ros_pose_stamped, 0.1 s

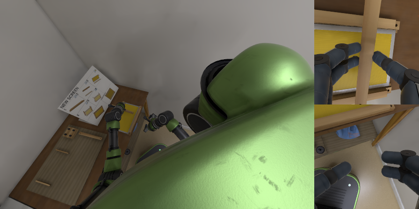R 334 -141 911, 58 3 -82, 33 -92 20, 40, tips 0 -29 130, 12 28 130, -12 28 131. L 567 -32 881, 39 -6 -92, 54 -79 29, 15, tips 0 16 145, 12 -16 147, -12 -17 146. Base. Head -37 62. Camera 83 -39 1688, 38 -28 -88, -60 -80 0
right_pose: {position: {x: 0.3338, y: -0.1410, z: 0.9107}, orientation: {x: 0.934, y: 0.192, z: 0.299, w: 0.045}}
right_gripper: {position: 0.0398}
right_thumb: {thumb_x: 0.0000, thumb_y: -0.0294, thumb_z: 0.1296}
right_index: {index_x: 0.0115, index_y: 0.0276, index_z: 0.1303}
right_middle: {middle_x: -0.0115, middle_y: 0.0275, middle_z: 0.1307}
left_pose: {position: {x: 0.5672, y: -0.0320, z: 0.8815}, orientation: {x: 0.930, y: 0.307, z: 0.180, w: 0.094}}
left_gripper: {position: 0.0154}
left_thumb: {thumb_x: 0.0000, thumb_y: 0.0163, thumb_z: 0.1450}
left_index: {index_x: 0.0115, index_y: -0.0161, index_z: 0.1469}
left_middle: {middle_x: -0.0115, middle_y: -0.0165, middle_z: 0.1465}
base: {forward: 0.0000, left: 0.0000, turn_left: 0.000}
head: {pan: -0.644, tilt: 1.081}

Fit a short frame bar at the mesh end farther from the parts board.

right_pose: {position: {x: 0.3340, y: -0.1413, z: 0.9106}, orientation: {x: 0.933, y: 0.193, z: 0.299, w: 0.045}}
right_gripper: {position: 0.0400}
right_thumb: {thumb_x: 0.0000, thumb_y: -0.0293, thumb_z: 0.1297}
right_index: {index_x: 0.0115, index_y: 0.0272, index_z: 0.1300}
right_middle: {middle_x: -0.0115, middle_y: 0.0278, middle_z: 0.1308}
left_pose: {position: {x: 0.5862, y: -0.0926, z: 0.8695}, orientation: {x: 0.941, y: 0.310, z: 0.136, w: 0.017}}
left_gripper: {position: 0.0005}
left_thumb: {thumb_x: 0.0000, thumb_y: 0.0086, thumb_z: 0.1422}
left_index: {index_x: 0.0115, index_y: -0.0082, index_z: 0.1445}
left_middle: {middle_x: -0.0115, middle_y: -0.0102, middle_z: 0.1444}
